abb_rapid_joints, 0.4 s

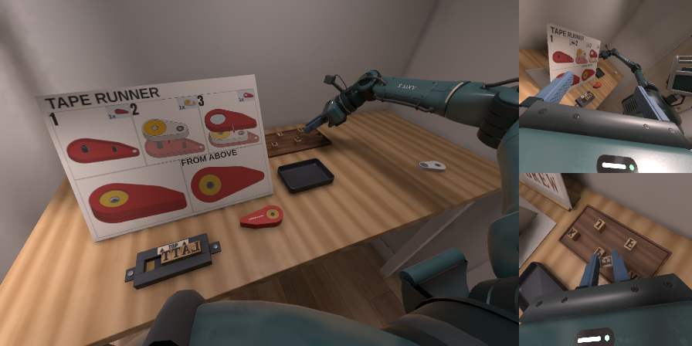R joints 104 58 -116 63 -39 55 -61, 616 -386 70, 45 51 -73, 74 -67 -1, 23. L joints 6 58 57 113 -41 91 2, 289 355 328, 40 -91 -11, -80 -41 44, 110. Torso joints 258. Base. Head -19 42. Camera 108 -28 393, 70 -25 -67, -33 -94 0
T_ROB_R: MoveAbsJ [103.6,58.3,-115.9,62.8,-39.2,54.6,-61.1], vmax, fine, tool0;
T_ROB_R: g_MoveTo 23.0;
T_ROB_L: MoveAbsJ [6.1,57.6,56.7,112.9,-41.4,90.7,1.8], vmax, fine, tool0;
T_ROB_L: g_MoveTo 110.0;
Set_torso [257.7];
Set_base [0.0,0.0,0.0];
Set_head [-19.3,41.7];

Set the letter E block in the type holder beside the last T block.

T_ROB_R: MoveAbsJ [112.6,70.0,-118.5,88.8,-50.1,50.4,-49.4], vmax, fine, tool0;
T_ROB_R: g_MoveTo 15.2;
